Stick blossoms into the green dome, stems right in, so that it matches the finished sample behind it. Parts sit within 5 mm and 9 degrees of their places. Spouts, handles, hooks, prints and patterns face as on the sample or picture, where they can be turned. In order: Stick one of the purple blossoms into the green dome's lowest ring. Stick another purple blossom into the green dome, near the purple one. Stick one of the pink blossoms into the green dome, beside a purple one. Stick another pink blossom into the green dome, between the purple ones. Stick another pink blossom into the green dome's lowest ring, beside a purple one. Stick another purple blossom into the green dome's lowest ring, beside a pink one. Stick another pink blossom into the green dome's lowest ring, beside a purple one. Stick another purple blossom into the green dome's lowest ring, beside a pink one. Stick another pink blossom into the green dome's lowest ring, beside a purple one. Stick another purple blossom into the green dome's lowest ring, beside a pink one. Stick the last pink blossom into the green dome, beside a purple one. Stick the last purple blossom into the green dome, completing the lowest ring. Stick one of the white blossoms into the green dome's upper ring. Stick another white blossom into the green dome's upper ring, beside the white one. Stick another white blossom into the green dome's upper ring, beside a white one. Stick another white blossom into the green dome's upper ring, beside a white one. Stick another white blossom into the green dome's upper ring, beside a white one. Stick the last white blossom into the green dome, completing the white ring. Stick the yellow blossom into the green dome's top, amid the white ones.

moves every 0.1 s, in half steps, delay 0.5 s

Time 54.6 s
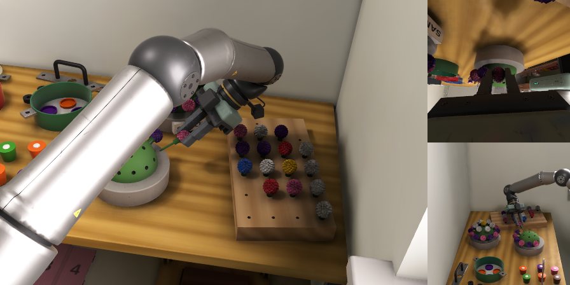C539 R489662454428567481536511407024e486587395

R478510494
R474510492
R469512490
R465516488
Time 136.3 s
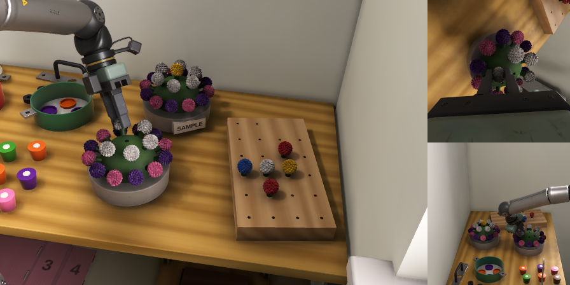C539 R458657456532585457560447440024e407575403

R515456514503502501500
R545468506508502502500
R572480498515500505500
R590490492519500505500
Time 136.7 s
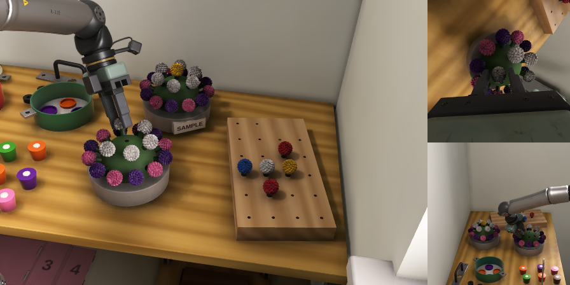C539 R458655456531585457560447440038e408574403

R599500487522500506500e543470487
R603508482523500508500e546472487
R604514480522500506500
R603518478522502506500
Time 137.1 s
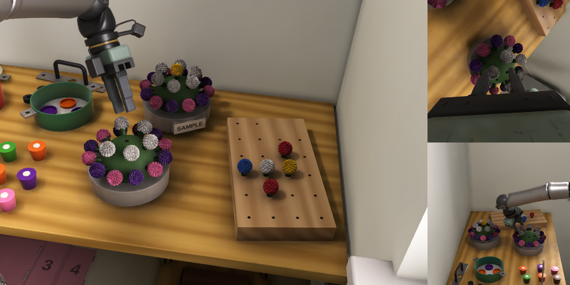C539 R464647459530587461561451437038e413570402

R601524474523502508500
R600524473523500508500
R599526471522500506500
R597528472522502506500
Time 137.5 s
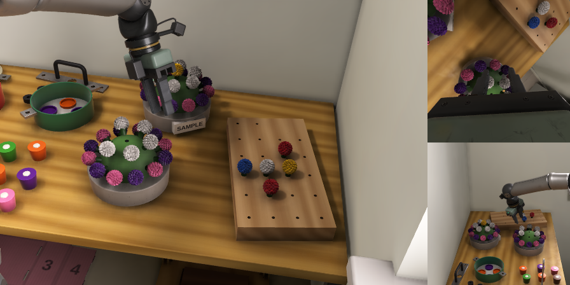C539 R486647455525594475562465430038e424564399

R596528470523502508500
R592526472522500506500
R580524475516500504500
R562520480512500505500e551510492
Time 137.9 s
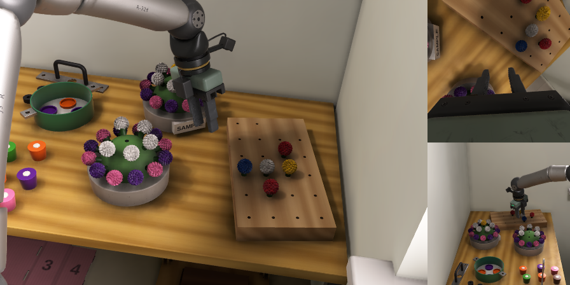C539 R508653450520598491563481425038e439560396

R535510489
hold
hold
hold
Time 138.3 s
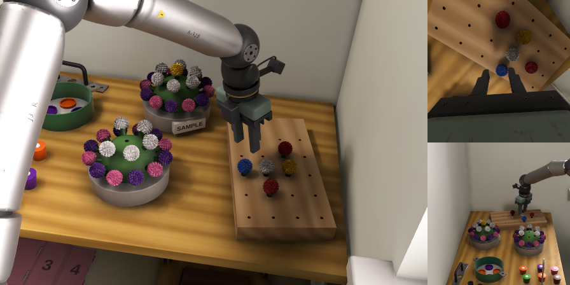C539 R529659443515599507563496423038e456560392

R501524502
R502546503
R504546502
R503532501
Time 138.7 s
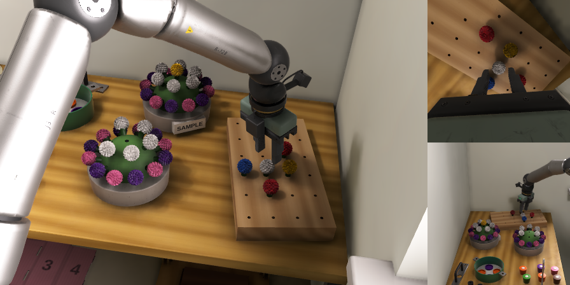C539 R535661441513599511563500423038e460561392

R500518500
R500510500502500499483
hold
R500502500
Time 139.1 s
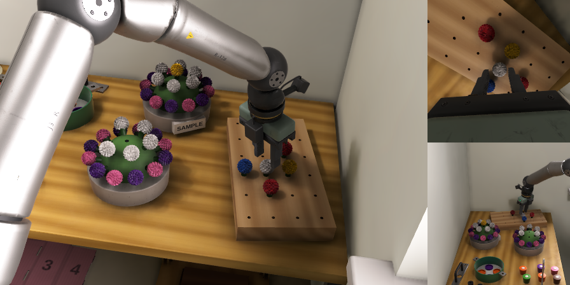C539 R536667442513599510563500423038e462564394

R500498500
R500492500
R500476500
R500460500500500500496
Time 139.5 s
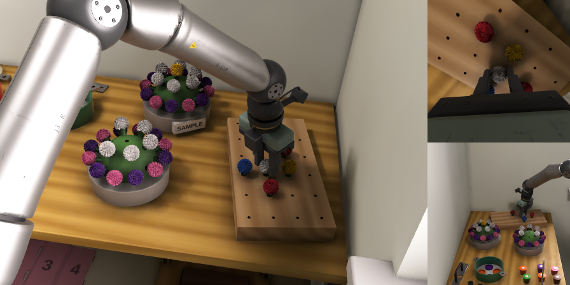C539 R536671442514598511563500423028e462565395

R500446500
R498438501
R485436506498500497500
R468436509498498492500
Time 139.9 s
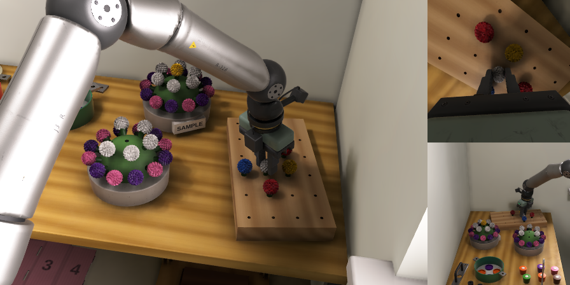C539 R536669442514598511563500423024e462564394

R447438512496494489500
R434442513496492486500
R417452513495492484500
R408458512494492482500
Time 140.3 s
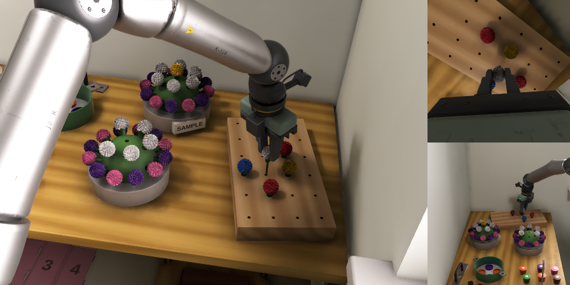C539 R536657442514598511563500423024e458559391

R403464512494490482500e407476475
R400470511494490482500
R398476510493492483500
R397480509493494483500
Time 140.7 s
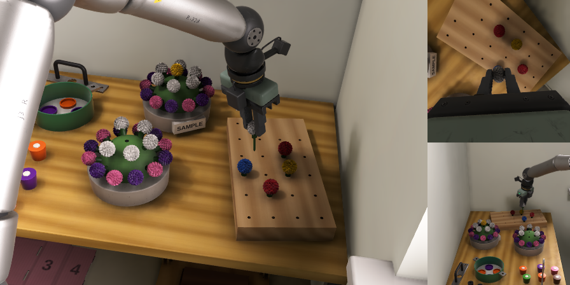C539 R523644445523597510566492426024e443550386

R395488510493492483500
R394494508493492483500
R396502507493492483500
R396510504493492483500
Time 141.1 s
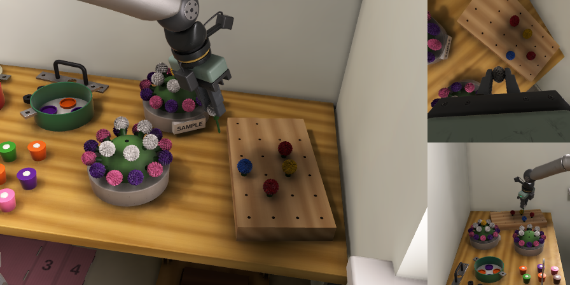C539 R501636447535593508570480431024e423546379

R401522500493492483500
R407532498493494483500e417534492
R417540499493494483500
R426544499491492484500
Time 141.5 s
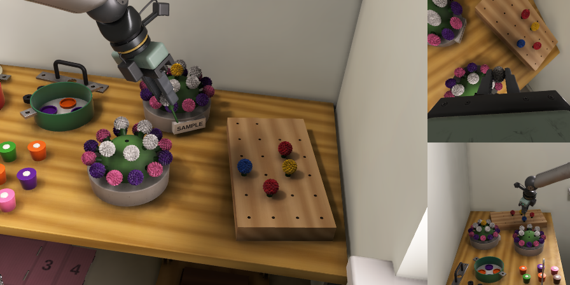C539 R478634449546588506570467436024e406546374

R443542498493494488500
R459536501496496493500
R478520501498498497500
hold
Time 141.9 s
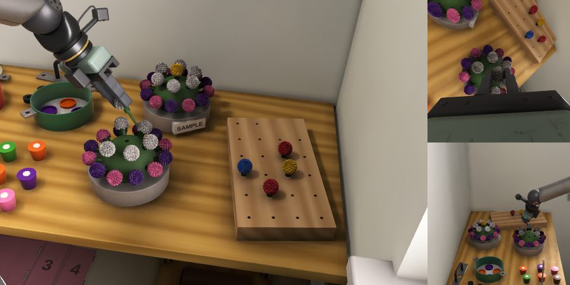C539 R456639449557582504568455442024e388553372

R500500500
hold
hold
R501502497502500503500
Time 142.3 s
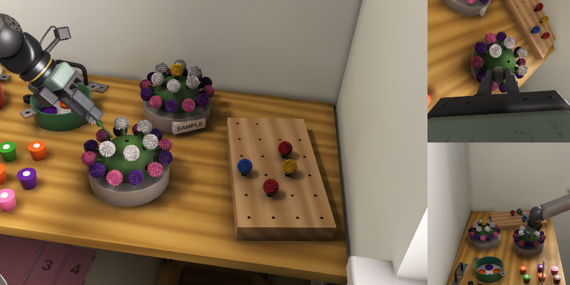C539 R445648449564577503566447447024e380559372

R502506496504498507500
R504510495503498505500
R508512498
R512518497
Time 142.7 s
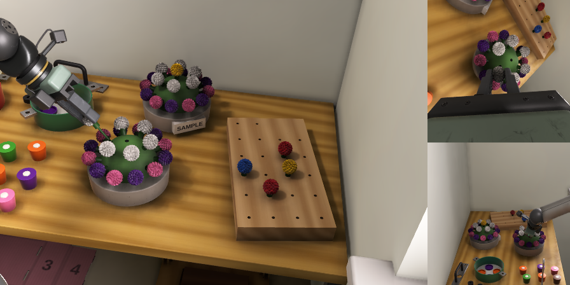C539 R445648449564577503566447447024e380559372

R516524495
R520530495
R523532496
R520528495
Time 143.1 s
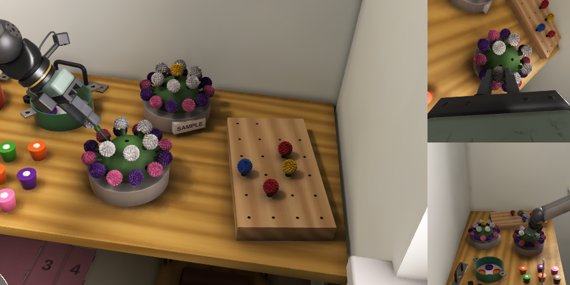C539 R446650448561579505569450447024e381558372

R516522495
R511514496
hold
hold
